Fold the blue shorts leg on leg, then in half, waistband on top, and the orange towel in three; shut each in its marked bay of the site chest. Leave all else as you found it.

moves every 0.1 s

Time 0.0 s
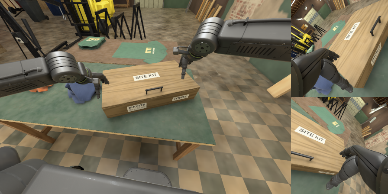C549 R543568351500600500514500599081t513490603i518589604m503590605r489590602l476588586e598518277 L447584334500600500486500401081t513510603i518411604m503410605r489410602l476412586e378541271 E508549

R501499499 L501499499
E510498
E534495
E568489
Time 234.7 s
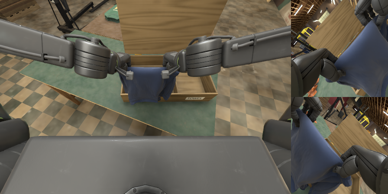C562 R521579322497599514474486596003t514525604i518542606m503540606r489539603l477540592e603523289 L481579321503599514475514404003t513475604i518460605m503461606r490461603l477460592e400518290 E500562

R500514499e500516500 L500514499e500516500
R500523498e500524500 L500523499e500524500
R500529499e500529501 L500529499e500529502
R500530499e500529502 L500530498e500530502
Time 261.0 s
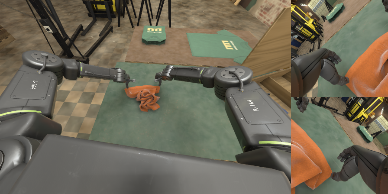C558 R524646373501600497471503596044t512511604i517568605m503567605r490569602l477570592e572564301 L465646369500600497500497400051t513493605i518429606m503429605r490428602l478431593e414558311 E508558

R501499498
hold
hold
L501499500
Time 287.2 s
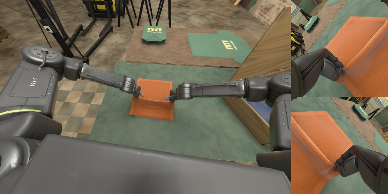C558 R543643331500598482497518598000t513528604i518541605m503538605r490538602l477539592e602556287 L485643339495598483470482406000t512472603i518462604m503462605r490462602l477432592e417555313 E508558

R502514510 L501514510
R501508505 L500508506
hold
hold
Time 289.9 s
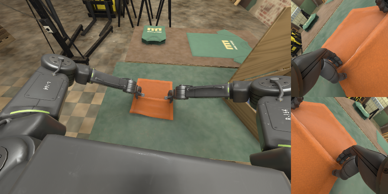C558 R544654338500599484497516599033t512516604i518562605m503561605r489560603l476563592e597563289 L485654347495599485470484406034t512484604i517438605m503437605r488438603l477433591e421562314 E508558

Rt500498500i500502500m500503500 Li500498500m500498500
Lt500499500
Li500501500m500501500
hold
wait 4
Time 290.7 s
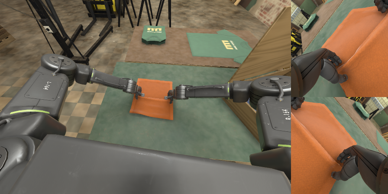C558 R544654338500599484497516599038t512514604i518564605m503564605r489564602l477566592e597563289 L485654347495599485470484406038t513486604i517436605m503436605r490435602l477433591e421562314 E508558

hold
L500499500
hold
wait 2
R500494500t500498500i500503500m500502500r500503500l500503500 L501495500t500503500i500497500m500497500r500497500l500498500e501495501
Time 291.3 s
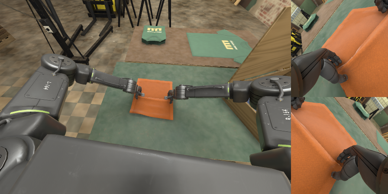C558 R544654338500599484497516599038t512514604i518564605m503564605r489564602l477566592e597563289 L485654347495599485470484406038t513486604i517436605m503436605r490435602l477433591e421562314 E508558

R500489502501500500500t500497500m500503500r500504500l500504500 L501490501501500499500m500496500l500497500e502492502
R500483505i500503500l500503500 L501483504t500503500m500497500r500497500
R501479507502500500500 L500479506502500499500
R501476509502500500500 L501475509
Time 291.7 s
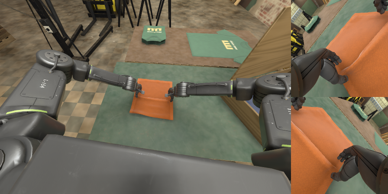C558 R544649341500599486497514599043t512511604i518567605m503567605r489568602l477570592e598560289 L486648349496599486469486406044t513489604i517433605m503433605r489432602l477431591e421559314 E508558

R502474511502500500500 L502475511502500500500
R502475514502500500500 L502475514502500500500
R502477516502500500500 L502477516503500499500
R502482517502500500500 L502481518
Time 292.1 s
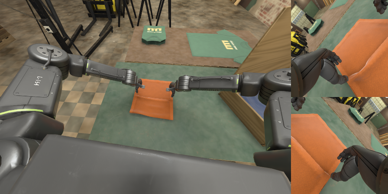C558 R545640346500599488497512599043t512511604i518567605m503567605r489568602l477570592e598555289 L487640354497599489469489406044t512489604i517433605m503433605r489432602l477431591e420554314 E508558

R503486519503500500500e494492505 L502486519502500499500
R503489520 L503490521502500500500
R504491522502500500500 L503492522502500500500
R504494524502500500500 L504494524502500499500
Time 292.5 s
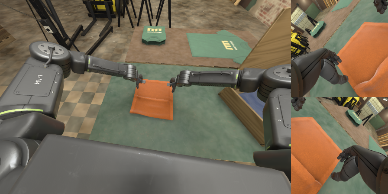C558 R546638354500600491497509600043t512511604i518567605m503567605r489568602l477570592e597554291 L488638362497600491469490405044t512489604i517433605m503433605r489432602l477431591e422553315 E508558

R503495525503500500500 L503494524502500499500
R503496522 L503496522502500499500e512500504
R502497517e491500506 L503497517e513499504
R501498510 L502498510
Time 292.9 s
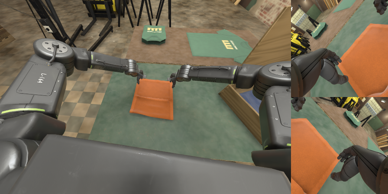C558 R547635361500600493497507600043t512511604i518567605m503567605r489568602l477570592e594553292 L489635369498600492469492405044t512489604i517433605m503432605r489432602l477431591e426551316 E508558

R501498504501500500500
L499499500501500500500
hold
hold
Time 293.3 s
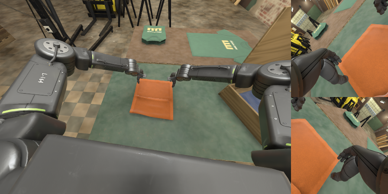C558 R547635362500600493497507600043t512511604i518567605m503567605r489568602l477570592e593553293 L489635370498600493469493405044t512489604i517433605m503433605r489432602l477431591e427551316 E508558

R500501504 L500501504
R499502510 L501502511
R499504518 L501505519501500500500
R499507523501500500500 L501507524
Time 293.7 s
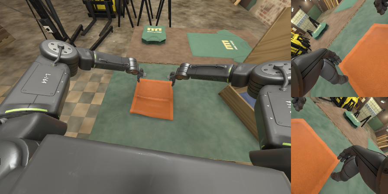C558 R547637366500600493497507600043t512511604i518567605m503567605r489568602l477570592e591554294 L489637375498600493469493405044t512489604i517433605m503433605r489432602l477431591e429552317 E508558

R500509526 L501510525
R500511525502500500500 L501511525501500499500
R501513523 L502513523
R502515520502500500500 L502515522502500499500
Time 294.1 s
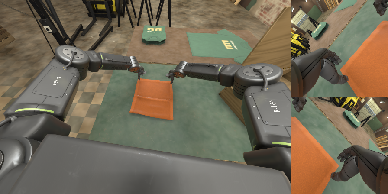C558 R547641375500600494496506600044t512511604i518567605m503567605r489568602l477570592e584559297 L490641384499600494469494405044t512489604i517433605m503432605r489432602l477430591e435558318 E508558

R502518520 L502518520
R503521519502500500500 L502521519502499500500
R502524515 L502524515502499500500
R502525509502500500500 L502525510502500500500
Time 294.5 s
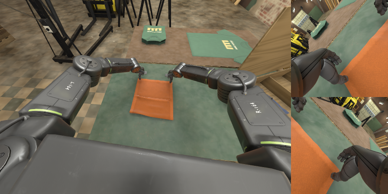C558 R548649382500600495496505600044t512511604i518567605m503567605r489568602l477570592e576567299 L490649391499600495469495405044t513489604i517433605m503432605r489432602l477430591e443566317 E508558

R501523504 L501522504
R500517500 L500517500
R500510498 L499510498
hold
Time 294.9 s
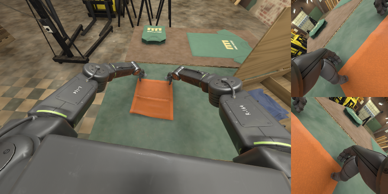C558 R548655383500600496496504600044t512511604i518567605m503567605r489568602l477570592e571573299 L491655392499600496469496405044t513489604i517433605m503432605r489432602l477430591e448573315 E508558

hold
hold
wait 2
L500498497
R499498498
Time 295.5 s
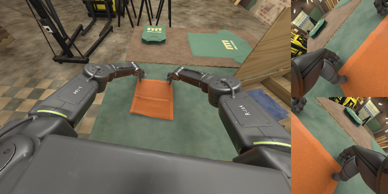C558 R548655383500600497496503600044t512511604i518567605m503567605r489568602l477570592e570574299 L491655392499600496469496405044t513489604i517433605m503432605r489432602l477430591e448574315 E508558

L500498497
hold
R500498497
hold
hold
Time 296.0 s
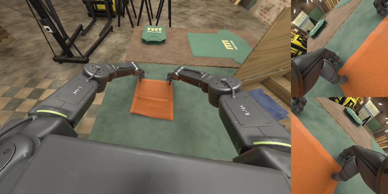C558 R548655383500600497496503600044t512511604i518567605m503567605r489568602l477570592e571573299 L491655392499600496469496405044t513489604i517433605m503432605r489432602l477430591e448573315 E508558

R500501498 L500500497
R500503498 L500502497
R500505498 L500504497
R499504498 L499504498
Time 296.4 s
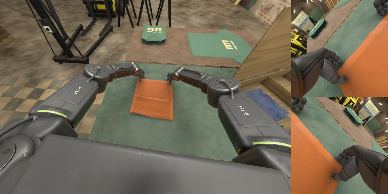C558 R548656383500600496496504600044t512511604i518567605m503567605r489568602l477570592e570575298 L491656392499600496469496405044t513489604i517433605m503432605r489432602l477430591e449574315 E508558

L500503498
R499501497
hold
hold
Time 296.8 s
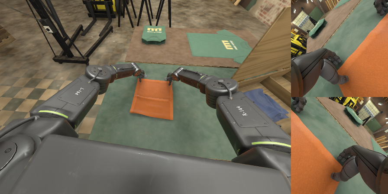C558 R548656383500600497496503600044t512511604i518568605m503567605r489568602l477570592e569575299 L491656392499600496469496405044t513489604i517433605m503433605r489432602l477430591e450575315 E508558

Rt501503500i500497500m500497500r500497500l500498500 Lt500496500i500503500m500503500r500503500l500504500
Rt501506500i500495500m500495500r500495500l500496500 Lt500494500i500505500m500505500r500505500l500507500
Rr500495500l500496500 Lr500505500
Ri500495500m500495500r500495500l500496500 Lt500495500i500505500m500505500r500505500l500506500
Rt500505500i500495500m500495500r500495500l500496500 Lt500495500i500505500m500505500r500505500l500506500
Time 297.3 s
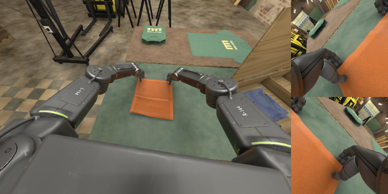C558 R548656383500600497496503600036t512514604i518563605m503562605r489563602l477565592e569575299 L491656392499600496469496405036t512486605i517437605m503438605r489437602l477438591e450575315 E508558

Ri500495500m500495500r500495500l500496500 Li500505500m500505500r500505500l500506500
Ri500494500m500495500r500495500l500496500 Lt500495500i500505500m500505500r500506500l500505500
Rt500505500i500494500m500495500r500494500l500495500 Lt500494500i500506500m500505500r500506500l500505500
Rt500506500i500494500m500495500r500494500l500495500 Li500506500m500505500r500506500l500505500
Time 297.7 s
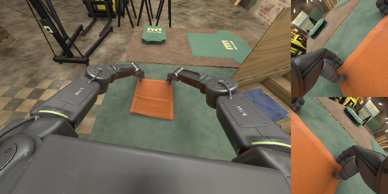C558 R548656383500600496496504600028t512516605i518557606m503556605r489556602l477560592e569575299 L491656392499600496469496405028t512484605i517444606m503444605r489444602l476445591e450575315 E508558

Ri500494500m500495500r500494500l500495500 Lt500493500i500506500m500505500r500506500l500505500
Rt501507500i500494500m500495500r500494500l500495500 Lt500492500i500506500m500505500r500506500l501505500
Rt501507500i500494500m500495500r500494500l500495500 Lt500492500i500506500m500505500r500506500l501505500
Rt501508500i500494500m500495500r500494500l500494500 Lt500496499i500506500m500505500r500506500l500505500
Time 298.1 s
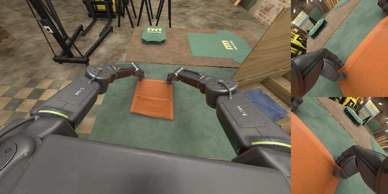C558 R548656384500600496496504600018t512519605i518550606m503550605r489549603l477554592e569575299 L491656392499600496469496405018t512481605i517451606m503450605r489452603l477451591e450575315 E508558

Rt500508500i500494500m500495500r500494500l500494500 Li500507500m500505500r500506500l500504500
Rt500509499i500493499m500495500r500494500l500494500 Li500507499m500505500r500506500l500504500
Rt500510499i500493499m500495500r500494500l500494500 Li500508498m500506499r500506499l500505500
Rt501505499i500494498m500494500r500495499l500494500 Lm500506500r500505499l500505500
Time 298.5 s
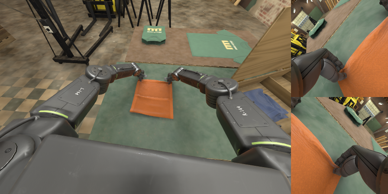C558 R548656384500600496496504600006t512525605i518543605m503544606r489542603l476546592e569575299 L491656392499600496469496405011t512481605i517458605m503456605r489459603l477456592e450575315 E508558

Rm500494500l501494500 Lm500505500
Rt502514496i499495498m501497498 Lt501488498i500505498m500502499
Rt504532486i498486493m501494495r500499500 L499501498t504469489i498514493m501506495
Rt507545472i497478487m501490492 Lt507455476i497522487m501510493
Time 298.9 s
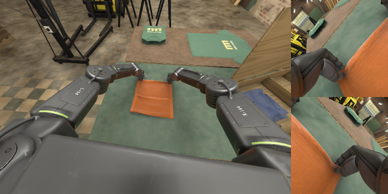C558 R548656383500600496496504600001t512527605i518541605m504541605r489539602l477541592e569575299 L491656392499600496469496405003t512476604i518462604m503460605r489462602l477460592e450575315 E508558

Rt508546468i497475485m501488492 Lt508455471i496523485m501512492
Lt508455472m501513493
Rt508544469 Lt508455471i496524484m501514492
Rm501487492 Lm501515492
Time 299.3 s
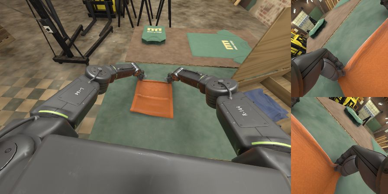C558 R548656383500600497496503600000t512531604i518541605m503541605r489538602l477540592e569575299 L491656392499600496469496405001t512474604i518461604m503460605r489462602l477460592e450575315 E508558

Rt508544469i497474484 Lt508455470m502516491
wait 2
R501498498e499496501 L500498498501500500500t508454470
R501495498501500500500 L500494497
R500490497502500500500 L499490496502500499500e492486505
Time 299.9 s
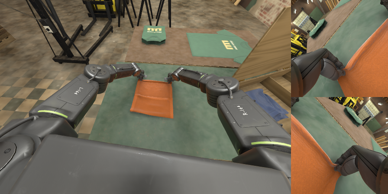C558 R548656383500600497496503600000t512531604i518542605m503541605r489538602l477540592e569574299 L491656391499600497469497405001t512473604i518461605m503460606r489462602l477460592e449574315 E508558

R500485496503500500500 L499485495503500499500
R499482494503500500500 L498483493503500499500
R500482493503500500500 L499483491503500499500
R499483492503500500500 L498484491e484490502
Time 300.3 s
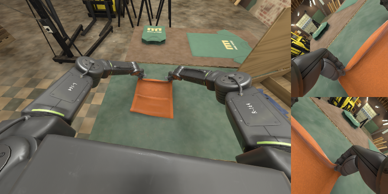C558 R548650382500600501496499600000t512531604i518542605m503541605r489538602l477540592e575569299 L490651390500600501469501405001t512473604i518461605m503459606r489462602l477460592e444568317 E508558

R499485491503500500500 L498484490502500499500e482492501
R499485490503500500500 L498485489502500499500
R498486488 L498485489503500499500
R499488489502500500500e510489498 L499488490
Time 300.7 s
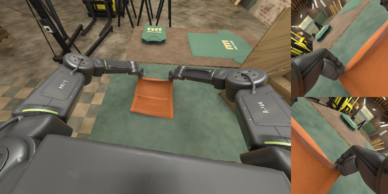C558 R547645379500600504497496600000t512531604i518542605m503541605r489538602l477540592e581564298 L490645387501600504469504405001t512473604i518461605m503459606r489462602l477460592e437564317 E508558

R499491491502500500500 L500490491502500499500
R499494494
hold
L499499498
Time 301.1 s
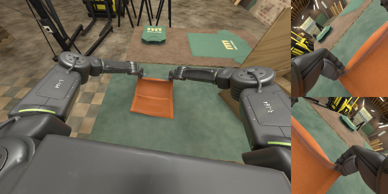C558 R547644378500600506497494600000t512531604i518542605m503541605r489538602l477540592e583562297 L490644386502600505470505405001t512473604i518460605m503459606r489462602l477460592e434562317 E508558

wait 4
L500500499
R501500499
hold
L499500499
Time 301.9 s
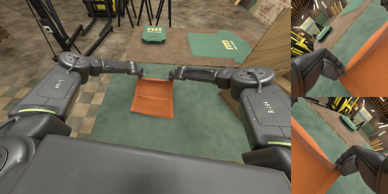C558 R547644378500600506496494600000t512531604i518542605m503541605r489538602l477540592e583562297 L490644386502600505469505405001t512473604i518460605m503459606r489462602l477460592e434563317 E508558

hold
hold
L500499498
R499498496 L500497496
R499494493501500500500 L499494493501500500500
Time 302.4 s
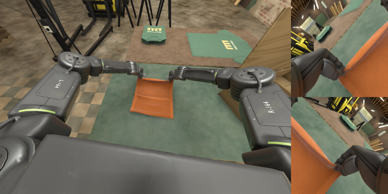C558 R547644377500600506497494600000t512531604i518542605m503541605r489538602l477540592e583562297 L490644385502600505469505405001t512473604i518460605m503459606r489462602l477460592e434563317 E508558

R499489488502500500500 L498489489502500500500
R498484484503500500500 L497484483503500499500
R497481480504500500500 L497481479504500499500
R497481477504500500500 L497481477504500499500
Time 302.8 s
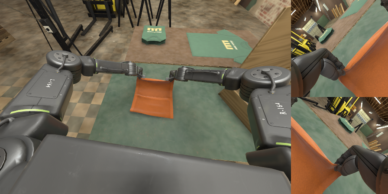C558 R546638372500600509497491599000t512531604i518542605m503541605r489538602l477540592e589559295 L489639380503600509470509405001t512473604i518460605m503459606r489462602l477460592e427560316 E508558

R497483476505500500500 L497483477504500499500
R497485476505500501500 L497485476504500498500e480495494
R497487476505500501500e516496490 L496487475504500498500e482496494
R497489474504500500500 L496489474504500498500
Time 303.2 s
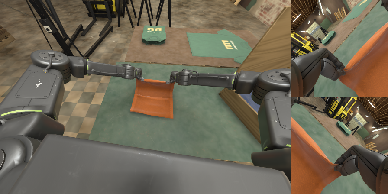C558 R546633364499599516497484599000t512531604i518542605m503541605r489538602l477540592e596557291 L488633372505599514470515406001t512473604i518460605m503459606r489462602l477460592e419558313 E508558

R496490473504500500500 L496490473504500499500
R496491472504500500500 L496491472505500499500
R496492472505499501500 L496492472505500498500
R496493471505499500500 L496493472505501498500
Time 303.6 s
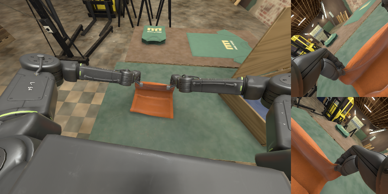C558 R544630355499598521497479598000t512531604i518542605m503541605r489538602l477540592e602557286 L487630363507598520470521407001t512473604i518460605m503459606r489462602l477460592e413559310 E508558

R496495471505500500500 L496495472504501498500
R496498472505500500500e509506491 L496498471504500499500e488505492
R496502472505500501500e508507491 L496501471504500499500e490506493
R497504472505500501500 L496504471505500499500e491508493
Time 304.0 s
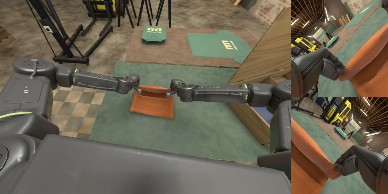C558 R543630346499596527497473596000t512531604i518542605m503541605r489538602l477540592e606560283 L485629354508596525470527408001t512472604i518460605m503459606r489462602l477460592e408561307 E508558

R496505471505500500500 L496506472505500498500
R496507471505500500500 L496507472505500498500
R496508472505500500500 L496508472504500498500
R496509473504500500500 L496509473504500499500
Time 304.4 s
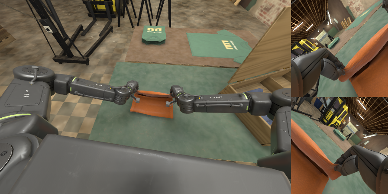C558 R542632336499594533497467594000t512531604i518542605m503541605r489538602l477540592e608564279 L484632344510595531471532410000t512472604i518460605m503459607r489462602l477460592e404565304 E508558

R497510474504500500500 L496510473504500499500
R497512474504500500500e501514494 L496512474505500499500e497514493
R497514475505500500500e500517493 L496514475505500498500i495527483e498514493
R496515476505500500500e500523489 L497516476504500498500
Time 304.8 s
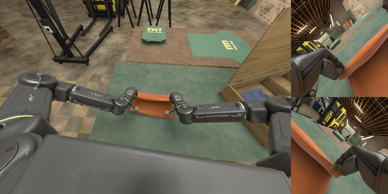C558 R540637328499593538497462592000t512531604i518542605m503541605r489538602l477540592e608570277 L483637336512592536472538412000t512472604i518460605m503459607r489462602l477460592e403571301 E508558

R496517476505500500500e501529484 L497517477504500498500
R497518477505500501500e501530481 L497518477504500499500e497524487
R498519478505500501500e501530480 L497518478505500499500e495527482
R498520479505500500500e500529479 L497519479505500499500e495529480
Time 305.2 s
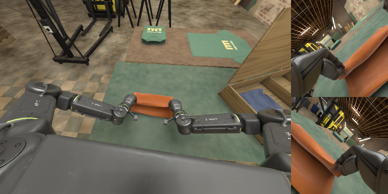C558 R539643320498590543497457590000t512531604i518542605m503541605r489538602l477540592e609580271 L482643328513590541472543414000t512472604i518460605m503459607r489462602l477460592e402578297 E508558

R498518482504500500500e499526480 L497518482504500499500e496525481
R498515485504500500500e498521483 L498516485503500499500e497520484
R499511490e498514489 L499511490503500499500e498513489
hold
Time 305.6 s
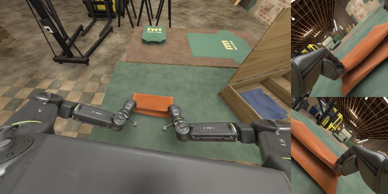C558 R539648316498588547497453588000t512531604i518542605m503541605r489538602l477540592e608588265 L481648324514588544473547416000t512472604i518460605m503459607r489462602l477460592e401586292 E508558

hold
L500500499i495526483
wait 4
R500499500 L500499500
hold
